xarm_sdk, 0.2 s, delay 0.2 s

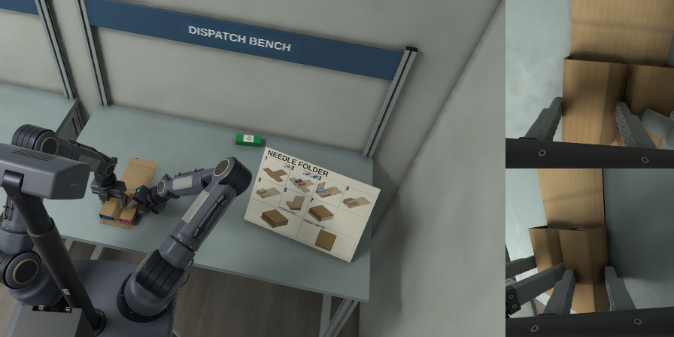R 435 -33 32, 11 63 -77, -12 -76 -64, 36. L 448 52 33, 0 -2 -100, -16 -99 2, 63. Base. Camera -514 -381 1462, 64 -4 -77, 3 -100 8
right.set_servo_cartesian([434.5, -32.6, 32.3, -140.0, -0.4, -9.3])
right.set_gripper_position(275)
left.set_servo_cartesian([447.7, 52.4, 33.0, 179.1, -0.1, -9.4])
left.set_gripper_position(487)
base.move(0.0, 0.0, 0.0)

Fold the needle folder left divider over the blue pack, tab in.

right.set_servo_cartesian([434.2, -32.0, 27.0, -140.9, -0.2, -9.3])
right.set_gripper_position(268)
left.set_servo_cartesian([448.0, 57.0, 29.5, 178.0, -0.1, -9.3])
left.set_gripper_position(356)
base.move(0.0, -0.1, 0.0)
